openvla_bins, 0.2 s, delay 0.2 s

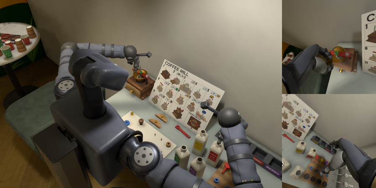R 354 160 977, 1 72 70, 70 -50 51, 96, tips 15 -12 123, 21 106 124, 4 106 125, -13 107 122, -28 104 102. L -31 -155 1475, 2 72 69, -8 69 -72, 18, tips 15 -31 124, 24 -64 125, 6 -63 126, -11 -42 56, -22 -42 51. Base. Camera 1939, -1 -72 -70

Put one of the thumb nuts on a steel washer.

128 128 128 128 128 128 255 128 128 128 128 128 128 128 128 128 128 128 128 128 128 128 124 116 152 129 99 101 7 128 128 128 128 128 128 128 128 128 128 128 128 128 128 128 128 128 128
